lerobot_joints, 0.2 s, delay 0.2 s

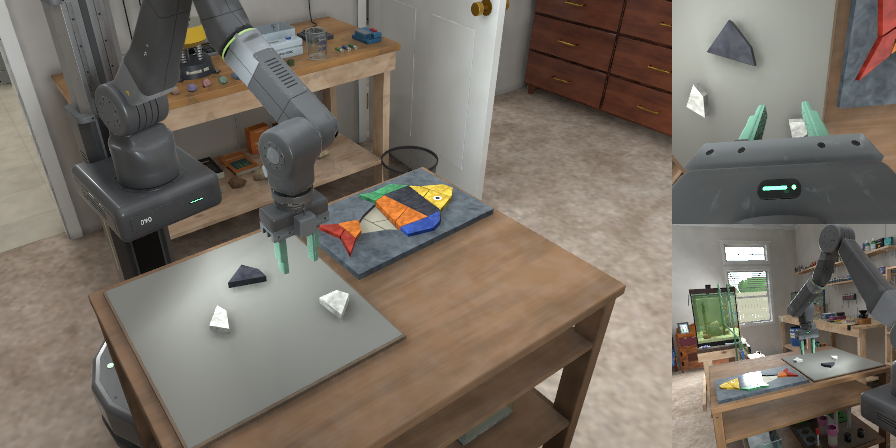R joints -11 47 79 0 54 16, 604 40 78, 0 0 -100, 9 100 0, 50. Torso joints 483. Base. Camera 1300 -426 719, -65 52 -56, 64 77 -3
{"j1.pos": -11.0, "j2.pos": 46.8, "j3.pos": 79.2, "j4.pos": 0.3, "j5.pos": 54.1, "j6.pos": 15.9, "grip.pos": 46, "t1.pos": 483.4, "forward.pos": 0.0, "left.pos": 0.0, "turn_left.pos": 0.0}

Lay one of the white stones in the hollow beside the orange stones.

{"j1.pos": 1.6, "j2.pos": 47.4, "j3.pos": 79.7, "j4.pos": -0.1, "j5.pos": 53.3, "j6.pos": -21.4, "grip.pos": 46, "t1.pos": 483.4, "forward.pos": 0.0, "left.pos": 0.1, "turn_left.pos": 0.0}
